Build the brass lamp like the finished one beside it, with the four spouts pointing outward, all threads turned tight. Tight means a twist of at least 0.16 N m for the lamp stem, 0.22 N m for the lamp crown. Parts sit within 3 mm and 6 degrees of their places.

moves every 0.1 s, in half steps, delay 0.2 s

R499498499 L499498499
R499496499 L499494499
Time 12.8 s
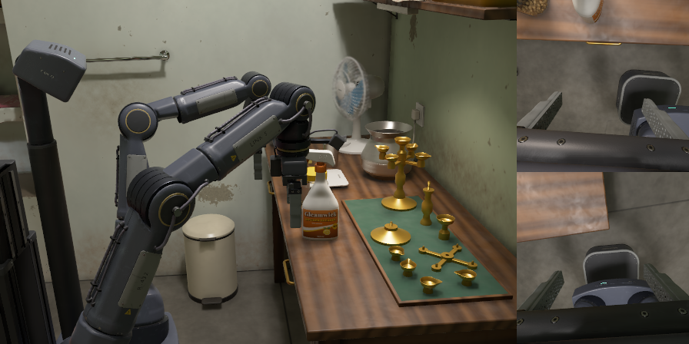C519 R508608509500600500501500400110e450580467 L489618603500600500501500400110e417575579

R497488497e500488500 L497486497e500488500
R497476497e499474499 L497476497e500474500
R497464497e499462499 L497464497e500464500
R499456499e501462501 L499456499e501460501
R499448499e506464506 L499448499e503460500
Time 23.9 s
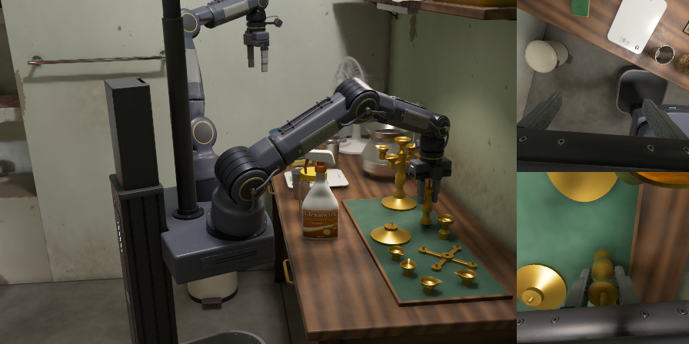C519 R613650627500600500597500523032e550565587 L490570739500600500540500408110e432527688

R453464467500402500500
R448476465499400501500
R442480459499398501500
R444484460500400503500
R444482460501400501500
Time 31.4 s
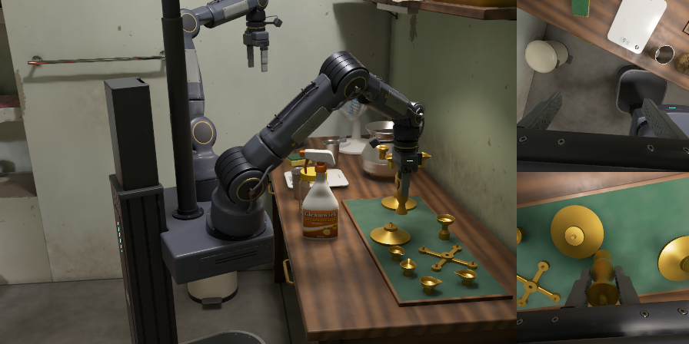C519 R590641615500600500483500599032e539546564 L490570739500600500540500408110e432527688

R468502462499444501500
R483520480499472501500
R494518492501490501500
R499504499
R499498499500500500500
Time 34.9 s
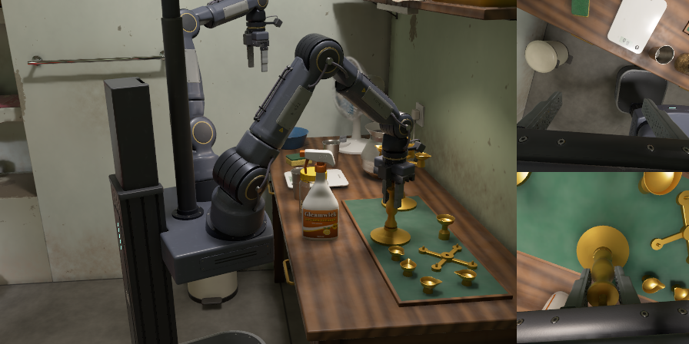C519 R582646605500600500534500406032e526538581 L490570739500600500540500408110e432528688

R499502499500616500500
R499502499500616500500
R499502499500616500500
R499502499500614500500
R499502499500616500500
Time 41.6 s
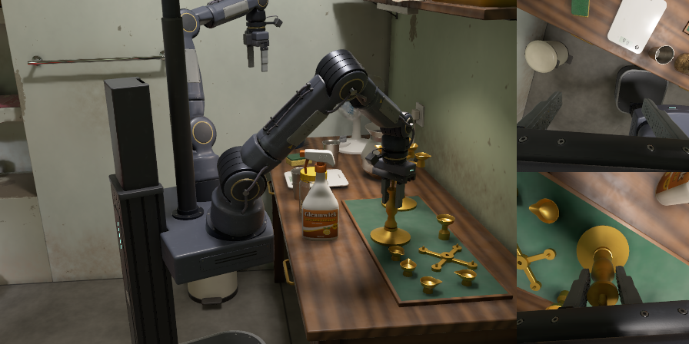C519 R582646605500600500436500577032e538546555 L490570739500600500540500408110e432527688

hold
R499500499500526500500
R499502499500572500500
R499502499500602500500
R499504499500612500500
R499504499500614500500
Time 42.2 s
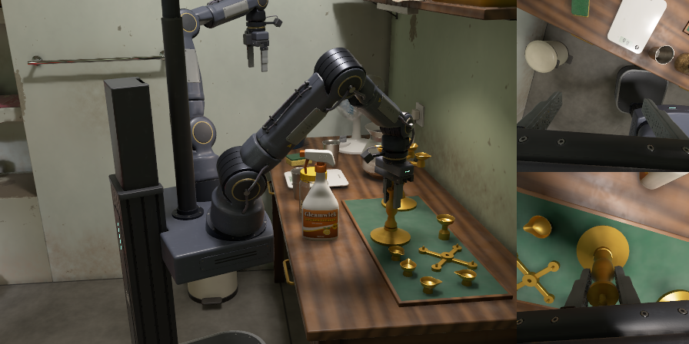C519 R582646605500600500477500597032e536544558 L490570739500600500540500408110e432527688

R499504499500616500500
R499504499500614500500e489488534
R499504499500614500500
R499504499500614500500
R499504499500612500500
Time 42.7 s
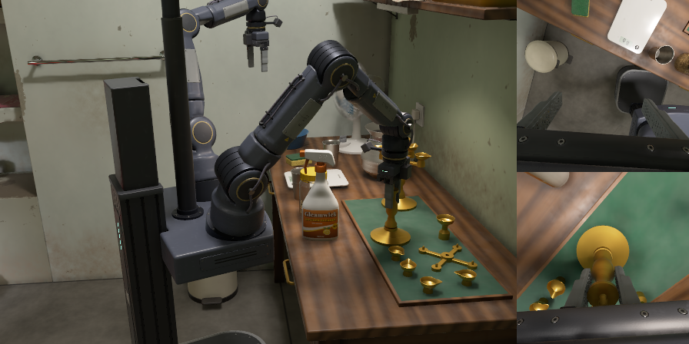C519 R582646605500600500576500565032e533541565 L490570739500600500540500408110e432527688

R499504499500614500500
R499504499500614500500
R499504499500614500500
R499504499500614500500
R499504499500614500500
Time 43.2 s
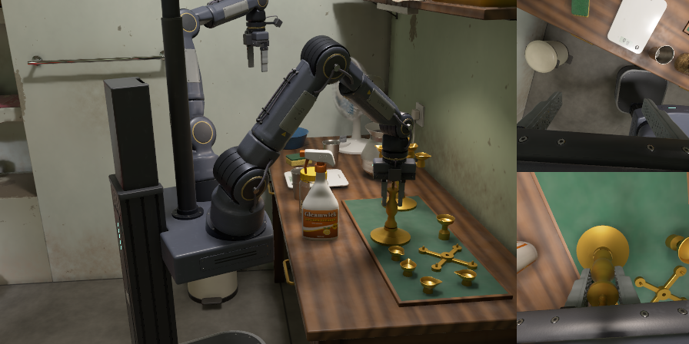C519 R582647605500600500593500464032e530539573 L490570739500600500540500408110e432527688

R499504499500616500500
R499504499500616500500e486498542
R499504499500614500500
R499504499500616500500
R499504499500616500500
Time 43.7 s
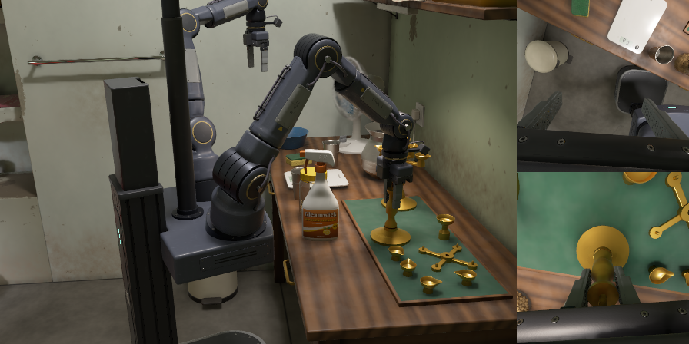C519 R582647605500600500513500401032e526538583 L490570739500600500540500408110e432527688

R499504499500614500500
R499504499500616500500
R499504499500616500500
R499504499500616500500
R499504499500614500500e486516554
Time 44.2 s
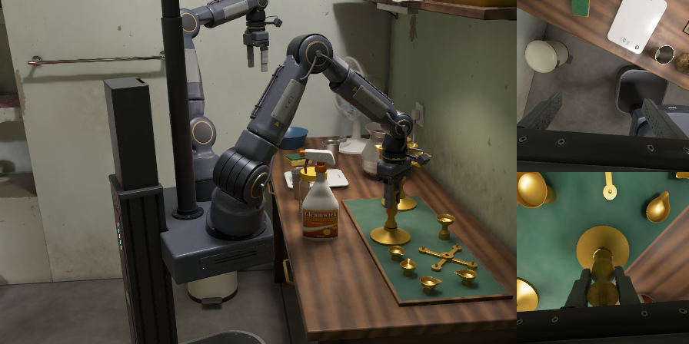C519 R582647605500600500418500443032e522539593 L490570739500600500540500408110e432527688

R499504499500616500500
R499504499500612500500
R499504499500614500500
R499504499500614500500
R499504499500614500500
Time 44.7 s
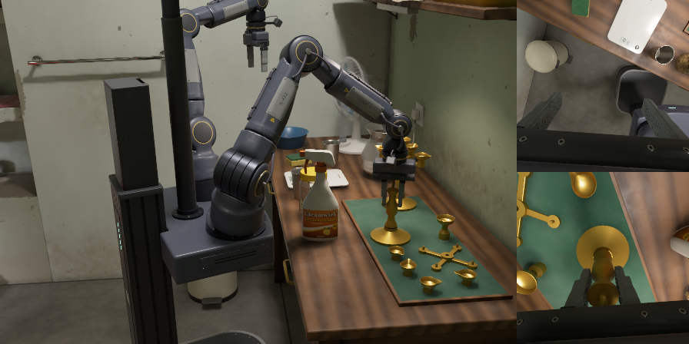C519 R582647605500600500411500545032e518543606 L490570739500600500540500408110e432527688

R499504499500586500500
R499504499500544500500
hold
hold
R499504499500500500514
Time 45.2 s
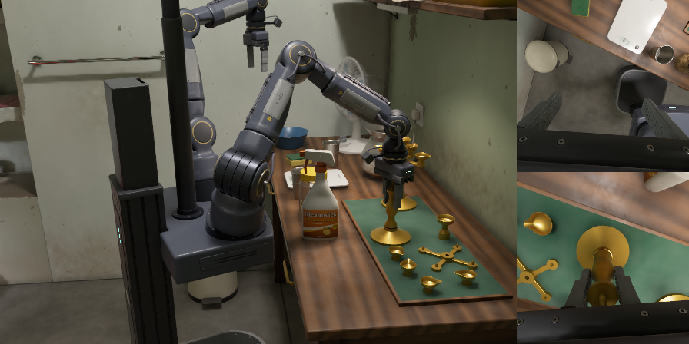C519 R582647605500600500454500589032e516546613 L490570739500600500540500408110e432527688

hold
hold
hold
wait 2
R499498499500492500500
R499498499500452500500
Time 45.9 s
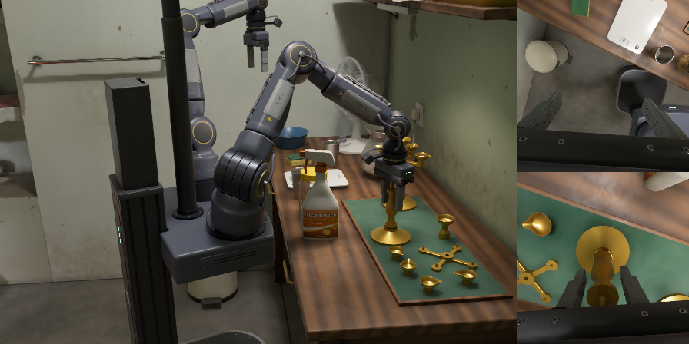C519 R582647605500600500454500589046e516547614 L490570739500600500540500408110e432527688

R499498499500410500500
R499496496500392500500
R500496497500386500500
R499496499500386500500
R499498499501388501500
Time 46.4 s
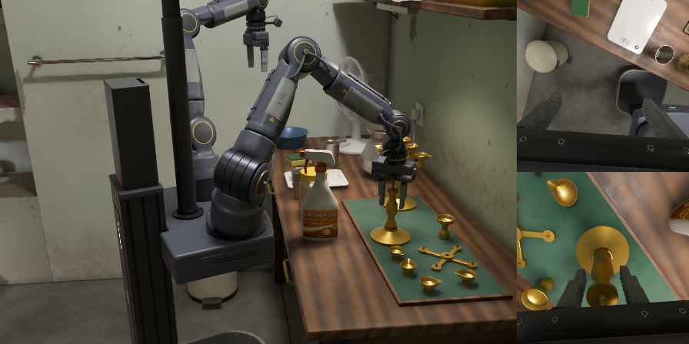C519 R582647605500600500404500529046e519542604 L490570739500600500540500408110e432527688

R499500499501386501500e516490459
R499500499500386500500
R499498499500386500500
R500498497500386500500
R500498497500388500500
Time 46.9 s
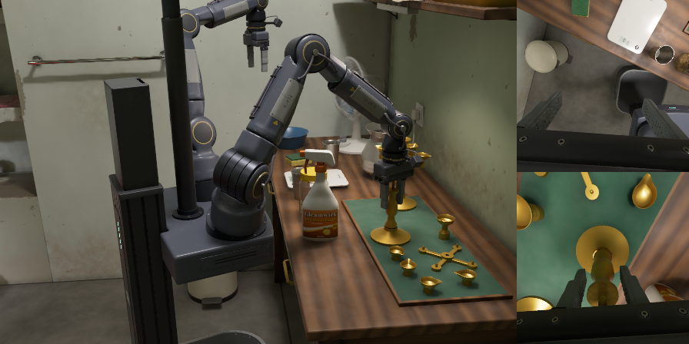C519 R582647605500600500429500429046e522538592 L490570739500600500540500408110e432528688

R499500499500386500500
R499500499501388501500
R499500499501386501500
R499498499500388500500
R497498497500388500500
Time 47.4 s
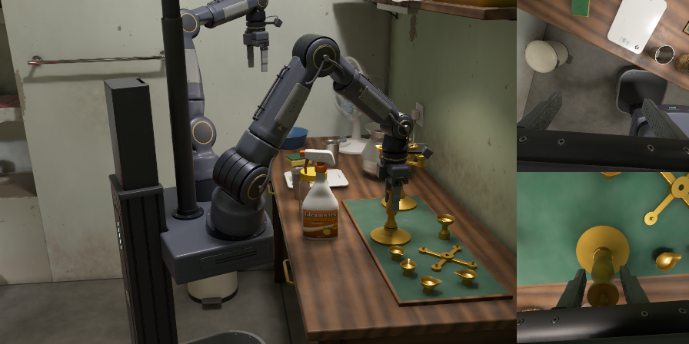C519 R582647605500600500529500404046e527538581 L490570739500600500540500408110e432528688

R499498499500386500500
R499500499500386500500
R499500499500388500500e511506477
R499498499500388500500
R497498500500388500500
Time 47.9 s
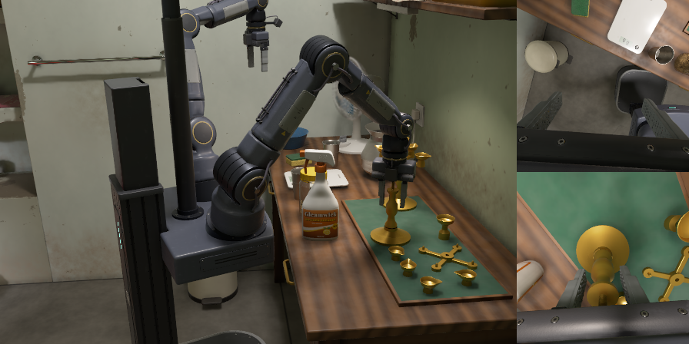C519 R582647605500600500598500481046e530539572 L490570739500600500540500408110e432528688

R499500499500388500500
R499500499501386501500
R499498499501388501500
R499498499501386499500
R499498499501386499500
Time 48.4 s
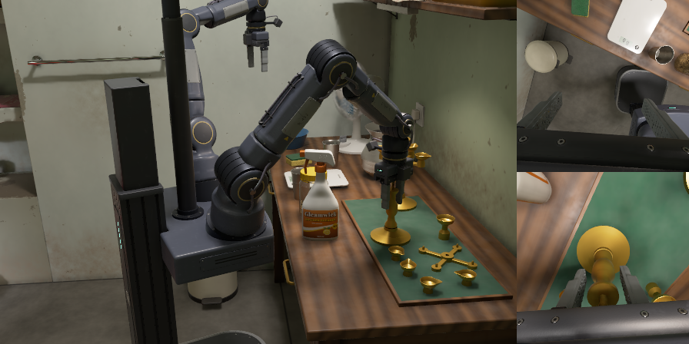C519 R582647605500600500563500577046e534542564 L490570739500600500540500408110e432528688

R499500499500388500500
R500500500500386500500
R499500499500388500500
R499498499500394500500
R499498499500432500500
